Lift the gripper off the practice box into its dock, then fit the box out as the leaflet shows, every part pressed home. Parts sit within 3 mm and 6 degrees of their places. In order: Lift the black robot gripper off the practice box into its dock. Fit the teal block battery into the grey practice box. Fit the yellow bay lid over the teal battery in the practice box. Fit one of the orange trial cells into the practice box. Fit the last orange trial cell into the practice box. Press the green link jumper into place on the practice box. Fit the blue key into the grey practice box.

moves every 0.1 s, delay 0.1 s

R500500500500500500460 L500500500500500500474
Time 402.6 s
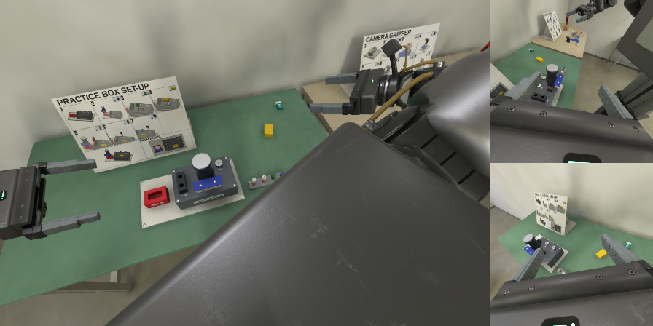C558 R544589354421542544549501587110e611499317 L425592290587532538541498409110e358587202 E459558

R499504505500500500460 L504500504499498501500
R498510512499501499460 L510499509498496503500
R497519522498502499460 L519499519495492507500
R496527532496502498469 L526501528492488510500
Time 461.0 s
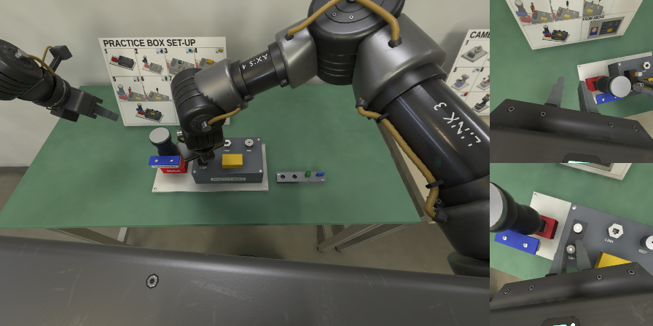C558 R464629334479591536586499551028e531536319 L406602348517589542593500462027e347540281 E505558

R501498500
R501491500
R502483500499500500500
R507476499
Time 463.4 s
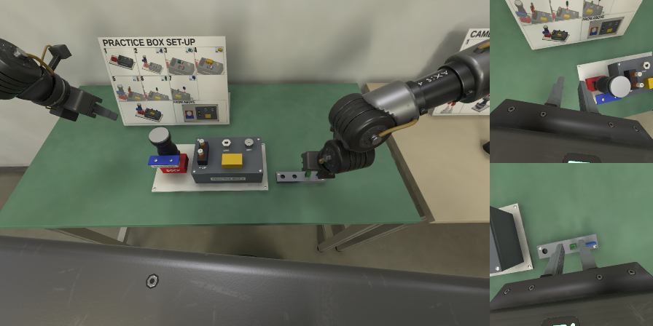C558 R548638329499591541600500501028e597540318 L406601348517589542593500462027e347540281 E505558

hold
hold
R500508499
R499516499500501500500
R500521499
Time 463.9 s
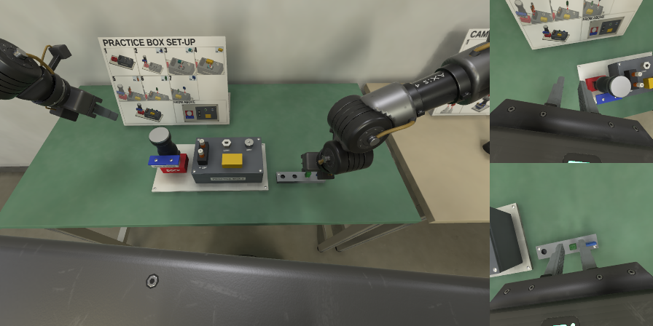C558 R548639329499591541600500501028e597541318 L406601348517589542593501462027e347540281 E505558

R500520500500502500500
R501515500
R500510500
R500505499
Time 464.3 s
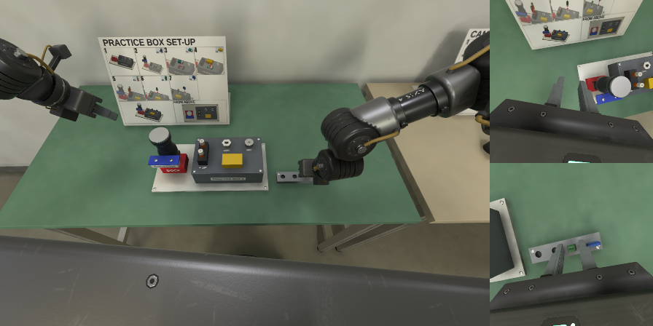C558 R548647328500591540600500499028e596549319 L406601347517589542593500462027e347540281 E505558

R500503500
hold
hold
hold
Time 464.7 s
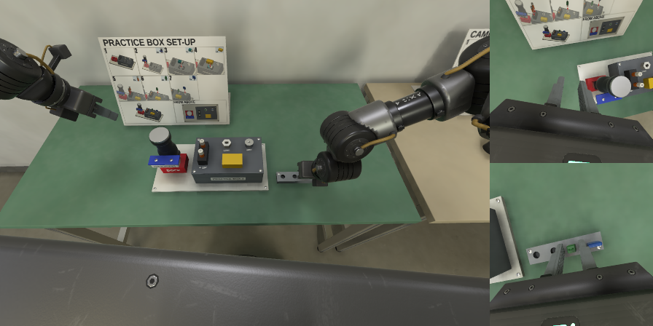C558 R548649329500591541600500499028e597550319 L406601347517589542593500462027e347540281 E505558

R500500499500500500472
hold
hold
hold
hold
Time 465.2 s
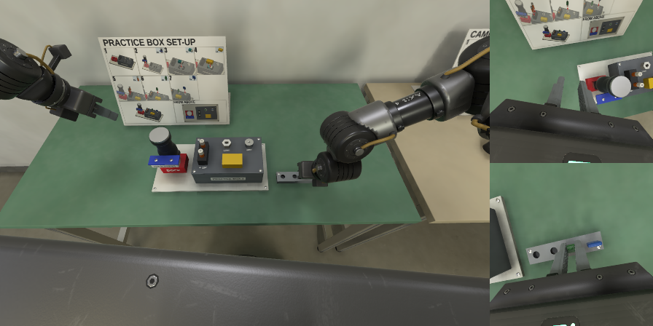C558 R548649328500591541600500499014e596551319 L406601348517589542593500462027e347540281 E505558

hold
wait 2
R500491500
R499481501e496479501
R493470503
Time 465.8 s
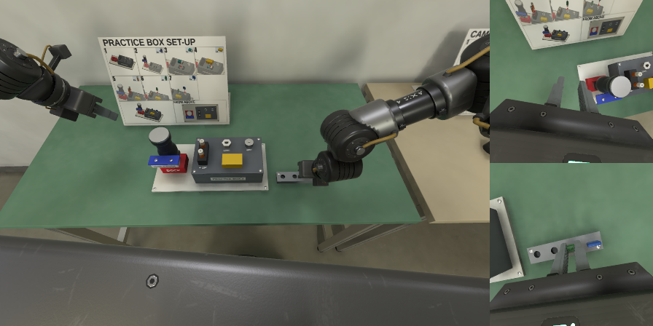C558 R548646328500591541600500499014e596547319 L406601347517589542593501462027e347540281 E505558

R484465506
R469464512
R457467517
R449471520501499500500
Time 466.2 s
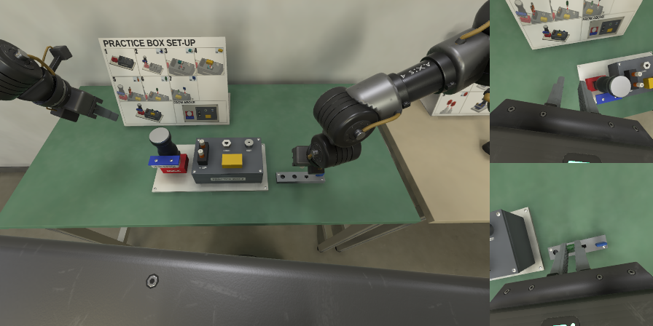C558 R540634332500591541600500499014e589537320 L406602348516589542593501462027e347540282 E505558

R446473519e452476504
R446474517
R445473516
R444476514500499500500
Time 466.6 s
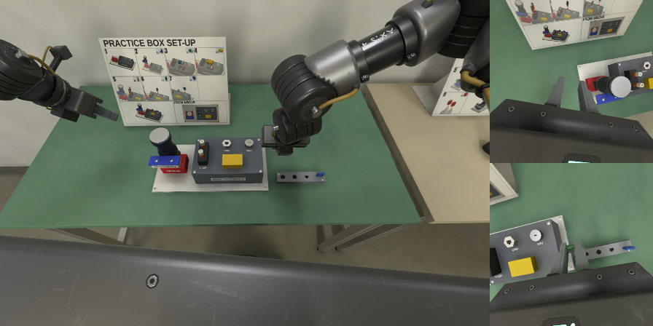C558 R518623339500591541600500500014e570527322 L406602348517589542593501462027e347540281 E505558

R443480513
R442491514
R444501515e450506495
R452511514500499500500
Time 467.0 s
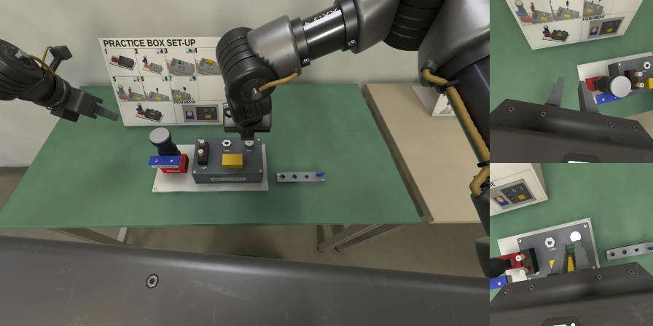C558 R495617345500591541600500501014e551524321 L406602348517589542593501462027e347540281 E505558

R463516512
R479519507
R492516503
R499512501500500501500
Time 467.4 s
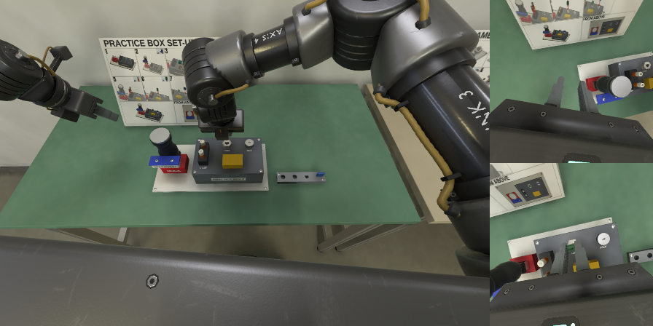C558 R482624349500591541600499501014e535531319 L406602347517589542593500462027e347540281 E505558

R501507500
R501503500
hold
hold
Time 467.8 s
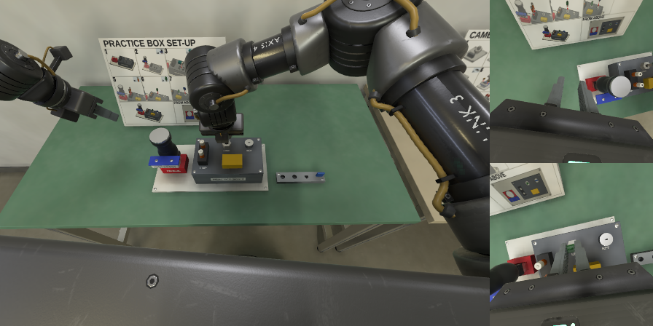C558 R482626349499591540600500501014e535533320 L406602348517589542593500462027e347540281 E505558

hold
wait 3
R500502500
R501504500
R501506500
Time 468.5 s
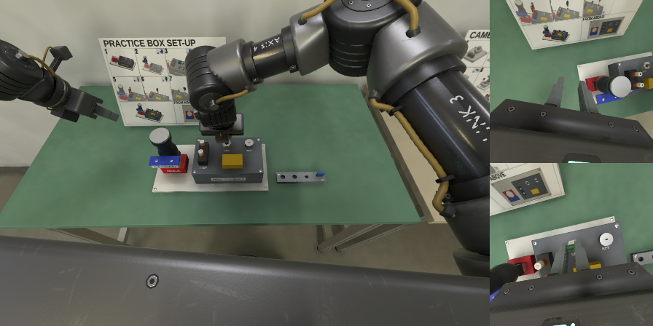C558 R482626349499591540600500501014e535533320 L406602348517589542593500462027e347540281 E505558

R501506500
hold
hold
R500500500
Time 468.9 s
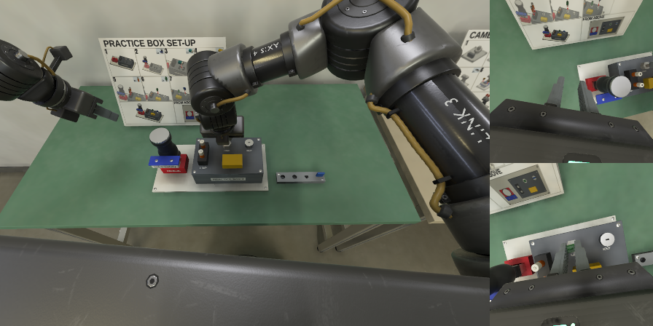C558 R482628349499591540600500501014e535535320 L406602348517589542593500462027e347540281 E505558

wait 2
R501504500
R501507500
R500509500
R500508500
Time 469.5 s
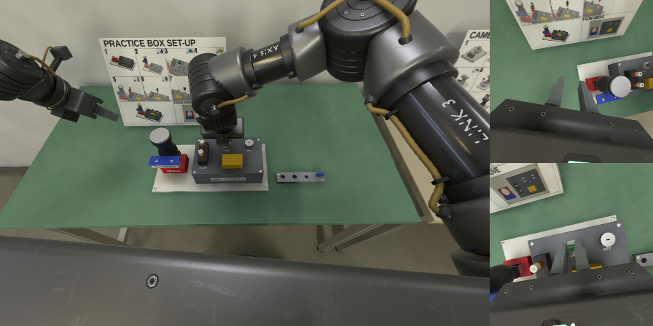C558 R482629349499591540600500501014e535536320 L406602348517589542593500462027e347540281 E505558

R500506500
hold
hold
hold
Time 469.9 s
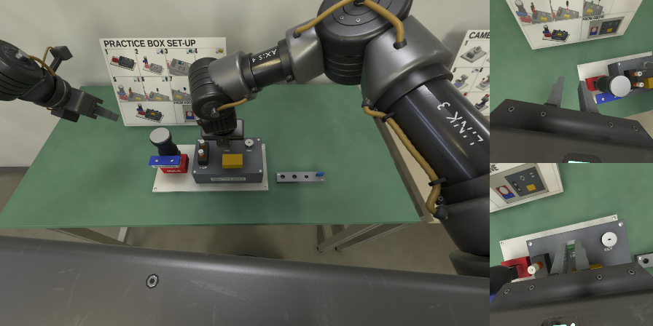C558 R482631349499591541600500501014e535537321 L406602348517589542593501462027e347540282 E505558

R500502500
R500500500
R500499500
hold
hold
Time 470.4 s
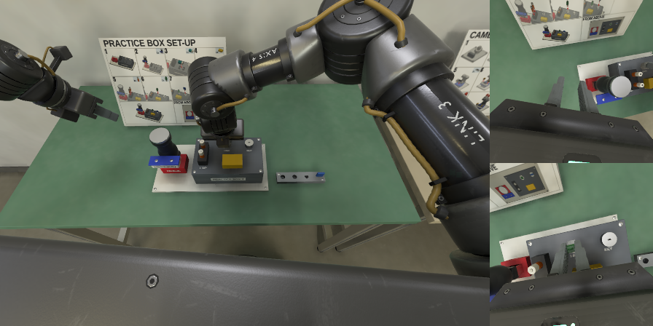C558 R482630349499591541600500501014e535536320 L406602347517589542593500462027e347540281 E505558

R500499500500500500515
R500499500500500500513
hold
hold
R501498500
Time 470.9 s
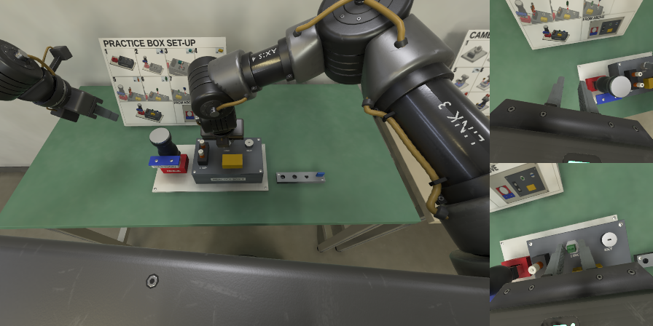C558 R482630349499591541600500501027e535536320 L406602348517589542593500462027e347540281 E505558

R501491500
R501482500500499500500
R503473501500495500500
R508469502500489500500
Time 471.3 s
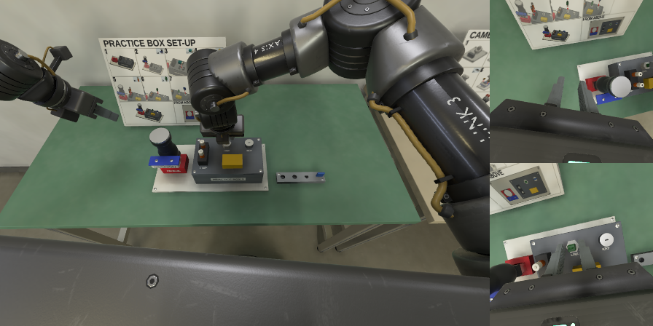C558 R482625349499591541600500503027e536534320 L406602347517589542593500462027e347540281 E505558

R520468501499479500500e542471502
R532470500499471500500e562471502
R545476496499467500500e577477500
R552484492499467500500e583486496
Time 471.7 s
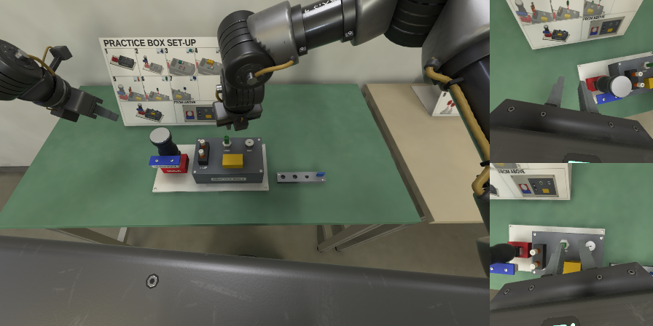C558 R491613350487592538594500533027e551523320 L406602348517589542593500462027e347540281 E505558

R557493488499469500500
R557501486499471500500
R557507484499472500500
R556512483499474501500
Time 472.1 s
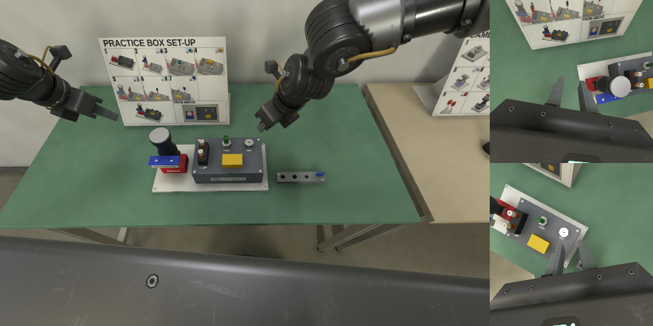C558 R516611344472592527569500572027e591521316 L406602348517589542593500462027e347540281 E505558

R555516482500475501500e566517475
R552519482500476500500e557516474
R550521482500476500500e551518473
R546524482500477500500e542519475
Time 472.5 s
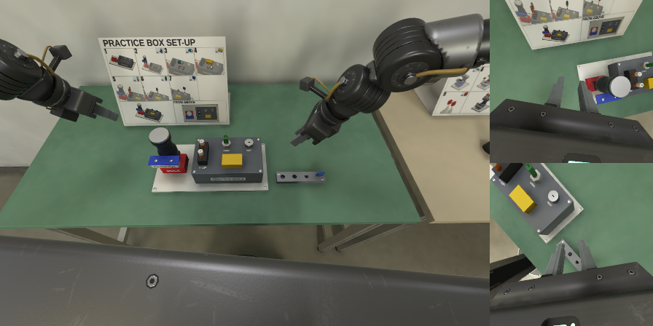C558 R535617338464592517544500590027e610526308 L406601348517589542593500462027e347540281 E505558

R544529482500477500500
R540531483500477500500
R533533485500478500500
R525533488500481500500
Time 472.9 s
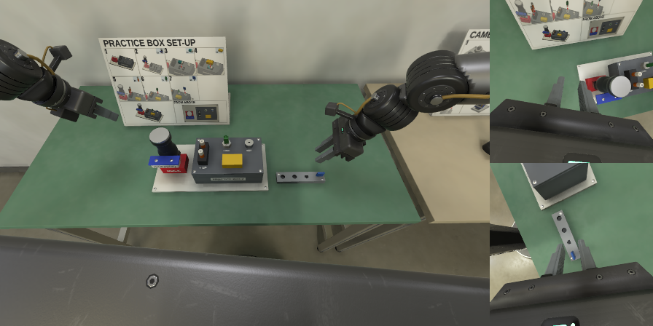C558 R552629331460591505514500599027e626535299 L406602348517589542593500462027e347540281 E505558

R514528492500488500500
R506520496500494500500
R502511499
R501506500
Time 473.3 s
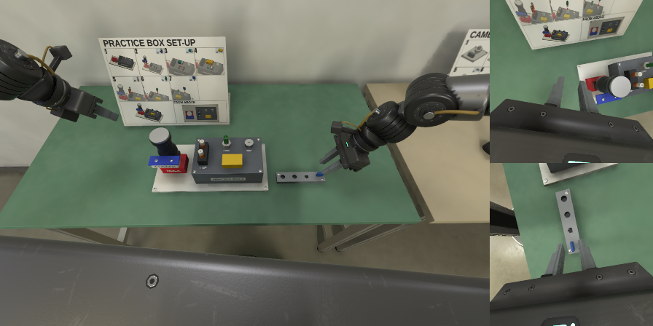C558 R557639328459591499498500600027e629542297 L406602347517589542593500462027e347540281 E505558

hold
hold
hold
R500508500
R500516499e502518500
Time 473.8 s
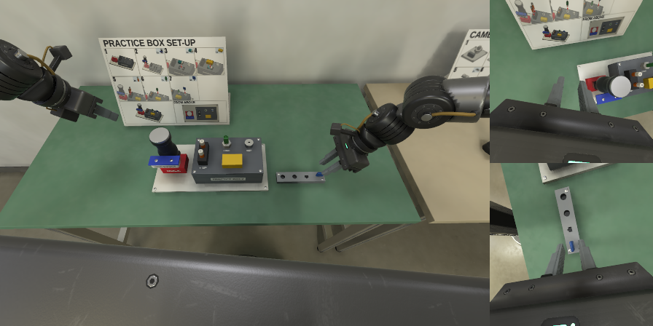C558 R558640328460591499499500600027e629543297 L406602348517589542593501462027e347540281 E505558

R500522499
R501521500
R501515500
R500509499
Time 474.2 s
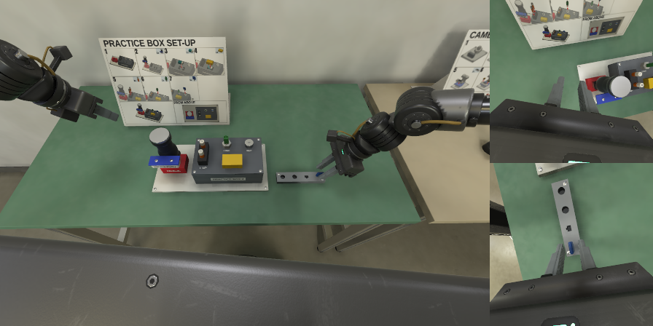C558 R557647328459591499499500600027e628550298 L406602348517589542593501462027e347540281 E505558

R500505499
R500503500
hold
hold
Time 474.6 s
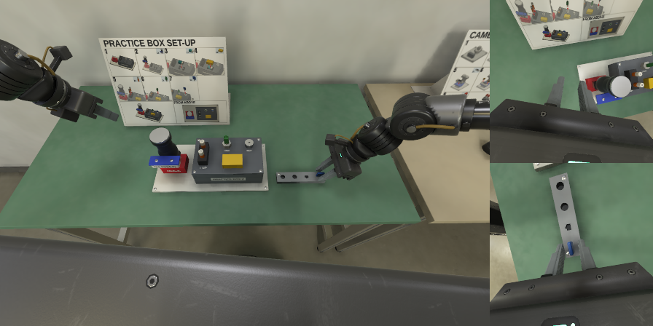C558 R558650328460591499499500600027e628552298 L406602348517589542593500462027e347540281 E505558

R500500500500500500473
hold
hold
hold
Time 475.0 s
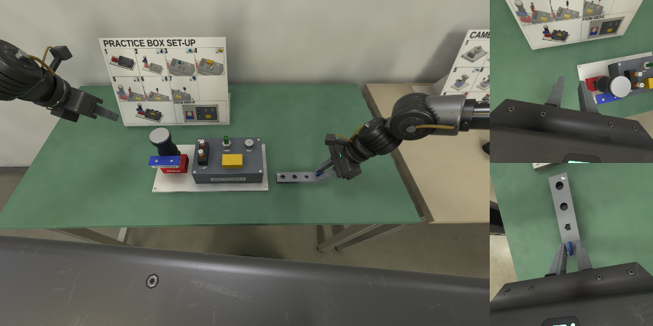C558 R558650328460591499499500600011e628552298 L406602348517589542593500462027e347540281 E505558

hold
hold
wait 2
R500490499
R498479500
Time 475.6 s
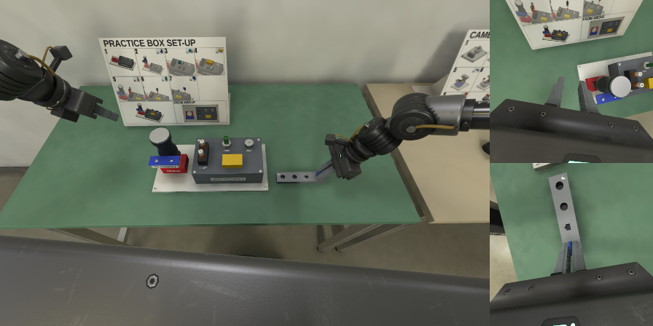C558 R558650328460591499499500600006e628552298 L406602348517589542593500462027e347540281 E505558

R491467503
R482461507
R468459514
R456462520501500500500e469474524
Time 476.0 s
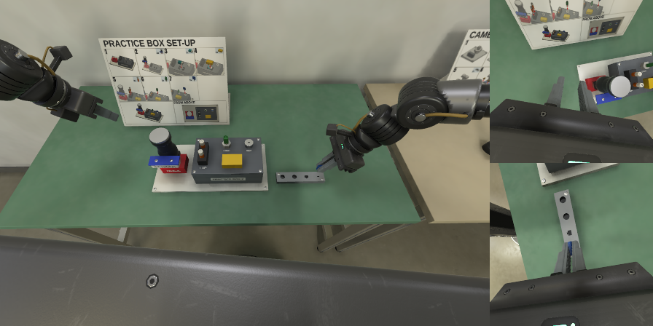C558 R554639329459591499499500600006e627545299 L406602348517589542593501462027e347540281 E505558

R448465522
R445468522
R444471520
R443474519
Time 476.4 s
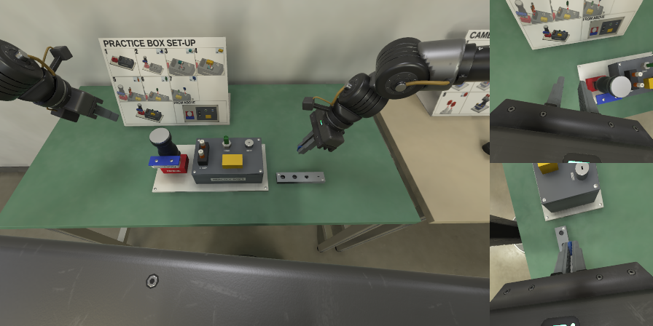C558 R535625337460591500499500600006e613536309 L406602347517589542593501462027e347540281 E505558

R441483518
R441493518
R447506516e448505518
R457516513500500500500
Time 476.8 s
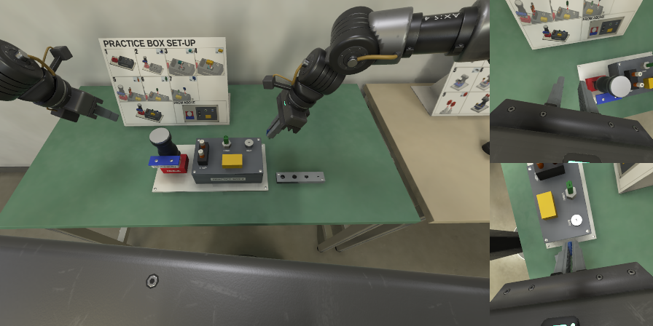C558 R512617345460592500499500600006e592532318 L406602348516589542593501462027e347540281 E505558

R475520508
R489517504
R499513501
R501508500
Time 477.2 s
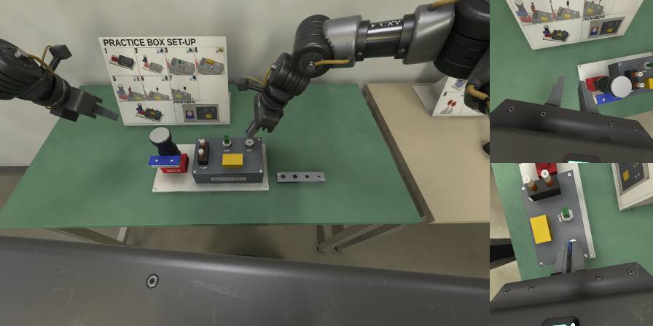C558 R499624348460592499499500600006e580537323 L406601347517589542593500462027e347540281 E505558

hold
R500501500
hold
hold
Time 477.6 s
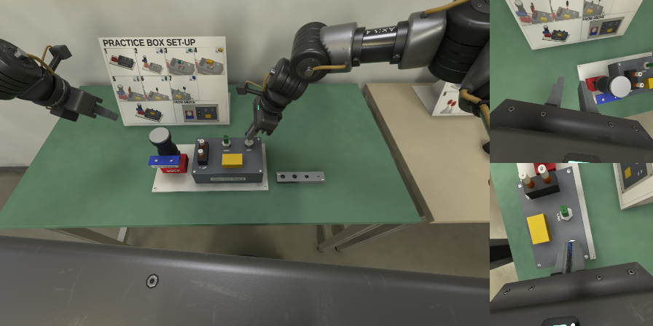C558 R499625348460592500499500600006e580538323 L406601348517589542593500462027e347540281 E505558

hold
hold
hold
R500502500
R501504500
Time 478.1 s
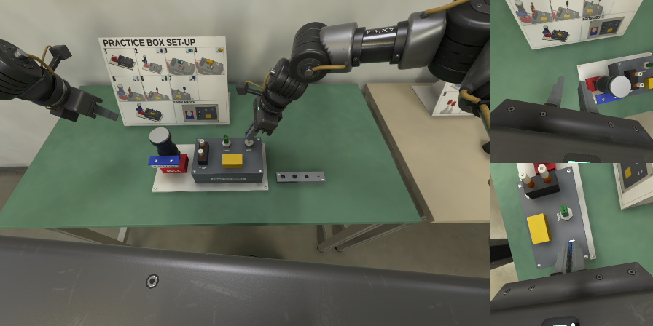C558 R499625348460592500499500600006e579538323 L406601348517589542593500462027e347540281 E505558

R501506500
R501506500
hold
hold
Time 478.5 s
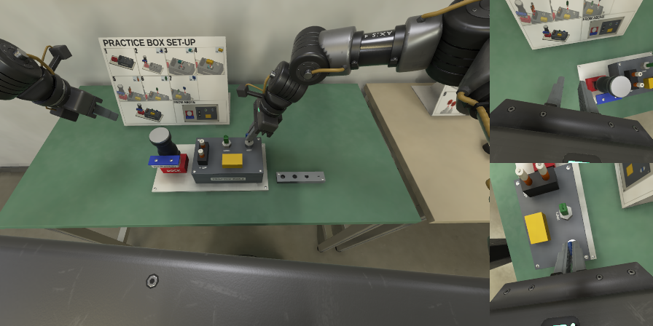C558 R500628348460592500499500600006e579540323 L406601347517589542593500462027e347540281 E505558

hold
R500504500
R500509500
R500511500
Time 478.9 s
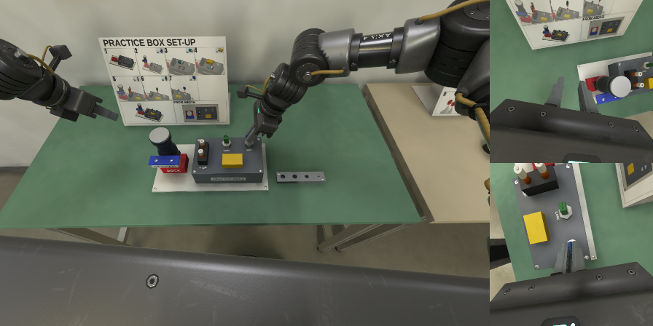C558 R500629349460592500499500600006e579540323 L406601348517589542593501462027e347540281 E505558

R500510500
R500508500
hold
hold
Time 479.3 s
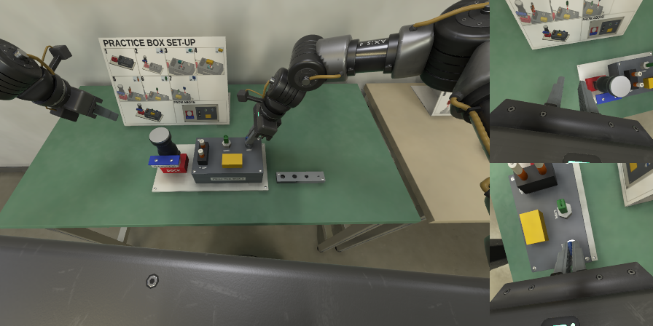C558 R500631349459591500499500600006e579542324 L406601348517589542593501462027e347540282 E505558

R500501500
R500499500
hold
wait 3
R500498500
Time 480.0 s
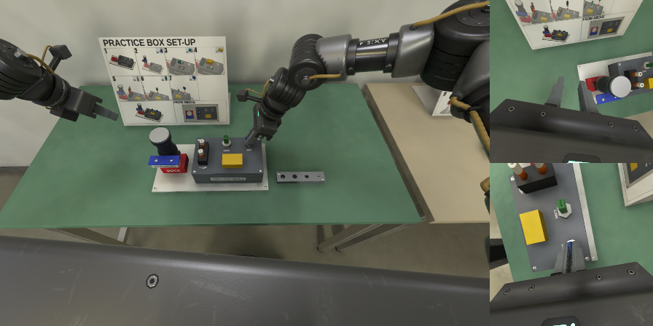C558 R500631348460592499499500600006e579542323 L406601347517589542593500462027e347540281 E505558

hold
hold
R500500500
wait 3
R500500500500500500515
hold
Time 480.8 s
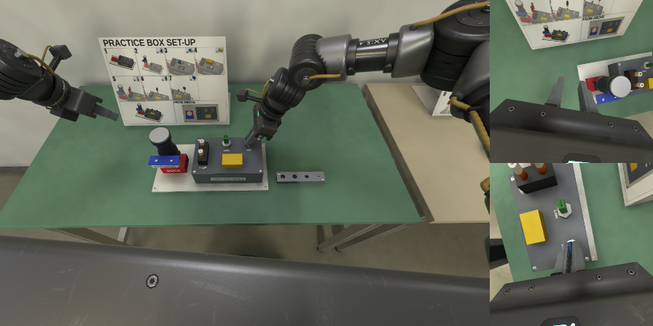C558 R500631348460592500499500600006e579542323 L406601348517589542593501462027e347540281 E505558

hold
hold
R500497499
R500488499
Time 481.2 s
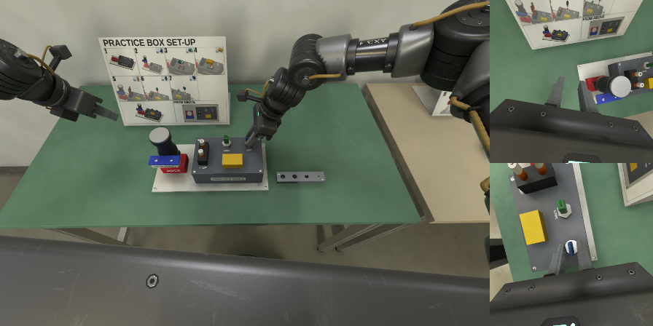C558 R499631349460592500499500600021e579542323 L406601348517589542593500462027e347540281 E505558

R501477499
R503465496500501501500
R506457490500502501540
R511454480500505500540
